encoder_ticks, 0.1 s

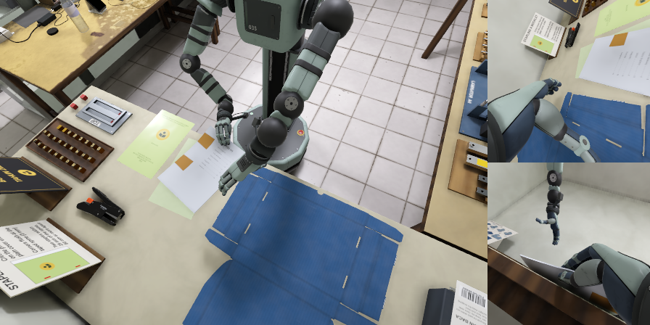R joints 42 19 72 84 -73 9 -123, 505 45 822, 74 58 -34, 41 1 91, 0, tips 12 34 105, 17 46 106, 3 47 106, -10 48 101. L joints 125 15 12 66 -4 -35 -42, 658 210 956, -6 6 -100, -82 57 8, 81, tips 13 31 89, 18 -110 90, 3 -111 91, -11 -111 88. Torso joints 686. Base. Camera 907 397 1606, -39 -28 -87, -48 87 -6
2529,2268,2862,3002,1222,2148,651,0,12,34,105,17,46,106,3,47,106,-10,48,101,3466,2218,2185,2795,2004,1649,1574,81,13,31,89,18,-110,90,3,-111,91,-11,-111,88,686,0,0,2048

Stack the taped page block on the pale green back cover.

2535,2272,2861,3015,1222,2153,645,16,13,25,105,18,55,106,3,54,106,-10,54,102,3466,2218,2185,2795,2004,1649,1574,81,13,30,89,18,-110,90,3,-111,91,-11,-111,88,686,0,0,2048
